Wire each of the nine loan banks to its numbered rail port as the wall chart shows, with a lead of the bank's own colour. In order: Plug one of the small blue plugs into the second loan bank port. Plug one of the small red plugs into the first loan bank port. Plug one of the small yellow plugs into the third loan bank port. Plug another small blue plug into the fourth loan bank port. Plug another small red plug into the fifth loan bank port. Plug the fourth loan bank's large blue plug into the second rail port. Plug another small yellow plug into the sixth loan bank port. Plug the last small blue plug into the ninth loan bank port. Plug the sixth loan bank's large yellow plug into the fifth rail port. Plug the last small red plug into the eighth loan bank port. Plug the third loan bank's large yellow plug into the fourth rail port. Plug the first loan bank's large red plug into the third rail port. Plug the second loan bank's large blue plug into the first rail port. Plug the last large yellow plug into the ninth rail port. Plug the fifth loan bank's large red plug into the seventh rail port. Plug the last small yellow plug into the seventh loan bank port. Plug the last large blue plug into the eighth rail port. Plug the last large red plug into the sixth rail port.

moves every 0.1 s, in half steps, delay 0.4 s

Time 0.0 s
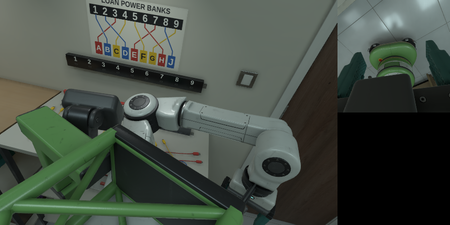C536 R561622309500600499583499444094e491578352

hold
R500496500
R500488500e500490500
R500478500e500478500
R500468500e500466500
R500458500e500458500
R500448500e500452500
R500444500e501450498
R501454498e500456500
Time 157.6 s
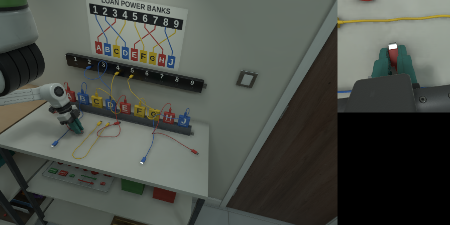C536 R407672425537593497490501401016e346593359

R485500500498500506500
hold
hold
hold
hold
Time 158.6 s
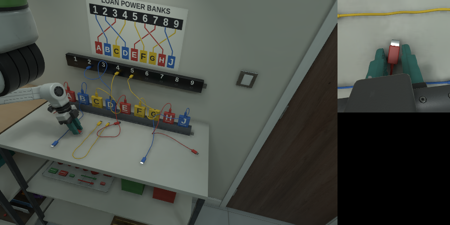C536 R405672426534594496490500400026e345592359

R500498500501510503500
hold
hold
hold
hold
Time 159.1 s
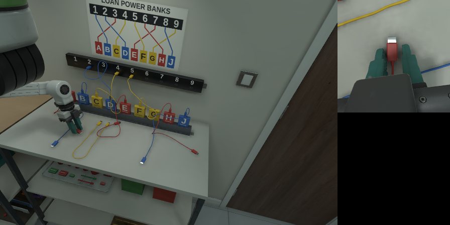C536 R403672426522597490462500408025e346587368

hold
R500476500
R500446500500498500500
R497418501499484504500e476452503
R499400502497470510500e475444507
R498392506496458511500e479444508
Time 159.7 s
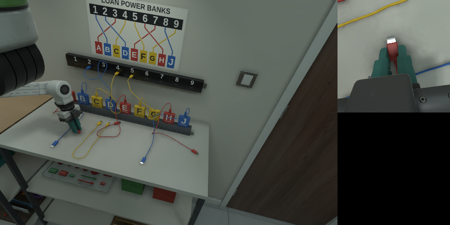C536 R403672426523597491461500408015e345587368

R499392508496450511500e482446509
R500394513499446510500
R503400518499444510500
R503406524501440509500
R506412533504438508500
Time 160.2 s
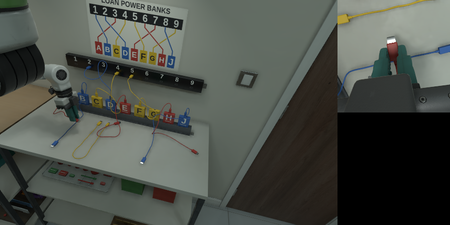C536 R403651427519598494480498402015e340576368

R511422545506438506500e505456537
R515436557510440503500
R519452571511440499500
R521466580513440498500
R523478587514440496500
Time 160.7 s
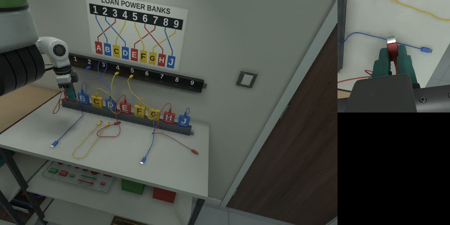C536 R403624433511599502532499405015e338564373

R524484591515442492500e534502553
R524494596516446490500e533506548
R525502600516448488500e536510547
R524510602515454486500e543518549
R525514600515460486500e544522545
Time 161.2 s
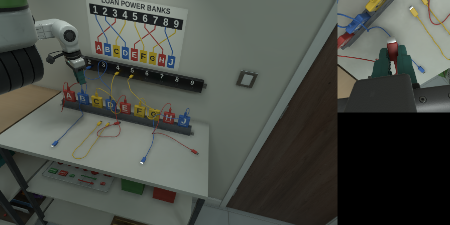C536 R409613451507598517577506436015e344559386

R519514586511476491500
R513510565505490497500
R506508535
hold
hold
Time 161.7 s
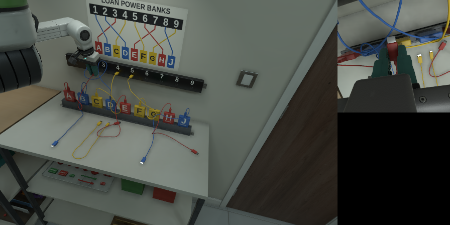C536 R416614477507595531597501477015e355562399

hold
hold
R505498510
R510498522
R510498522
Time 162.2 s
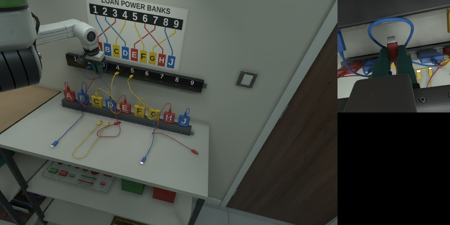C536 R418615486506594534598500481015e360563404

R505498516
R503498511
R503498511
R503500516
R504500520
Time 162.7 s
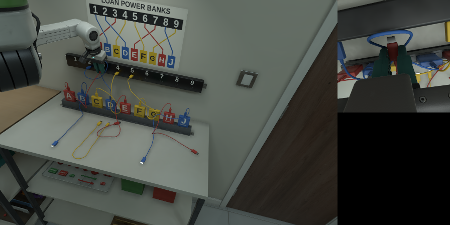C536 R419615489506594533598500481015e363563406

R504500522
R504500522
R503500518
hold
hold
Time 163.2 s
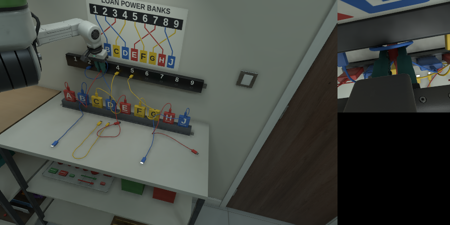C536 R420615492506595532598500481015e365562408

R501500509
R500500500506502500512e490496493
R501500498504502499500
hold
hold
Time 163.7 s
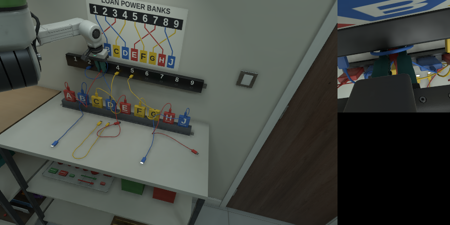C536 R420615493506595531598500481015e366562409

R500500500
hold
hold
hold
hold
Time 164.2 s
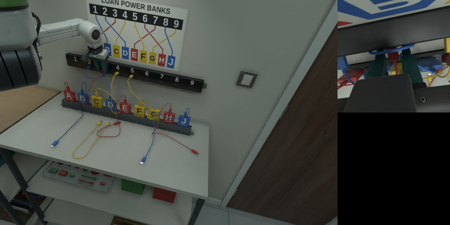C536 R420615493507594533598500480027e365562409

R498476487
R494454471499504502500
R486450445495524509500
R479464422491546516500e458470468
R474482410490560520500e454472460
R474496410487566521500e462498461
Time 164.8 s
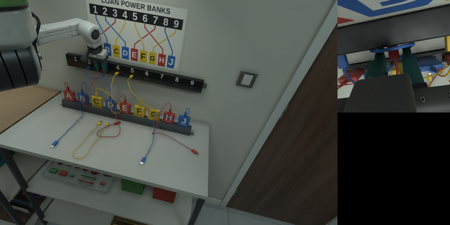C536 R420614492507594533598500480027e364561408

R475508414485568520500e466514460
R475516419486570519500e472512464
R476520423485572514500e472502464
R477524428485572514500
R477528432486572512500
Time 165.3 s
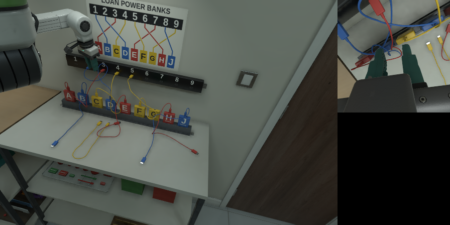C536 R414606473505597525582510443027e354556399

R477534434484572510500
R478538438483572507500
R478540443484572505500e483502474
R478542445484572503500e485504474
R476544444483572501500e487508475
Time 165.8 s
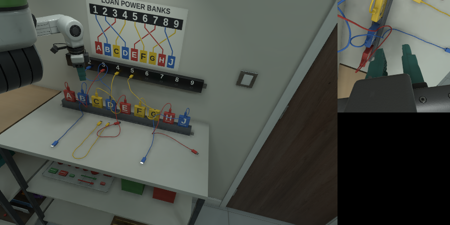C536 R407611453502599511528510405027e347557390

R477546447484572499500e490510478
R476548448482572496500e490510478
R477548447483572495500e492512479
R476550444483572493500e491512476
R476552444482570490500e491512476
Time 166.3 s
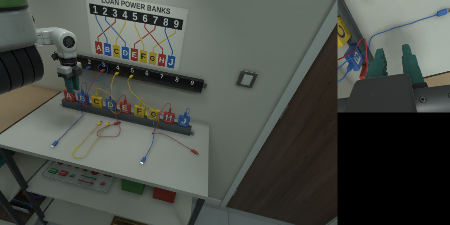C536 R401622438500600495463496407027e342559383

R476554444483570488500
R476556442483568486500
R476562442481566486500
R478570445482564484500
R478576449484558484500
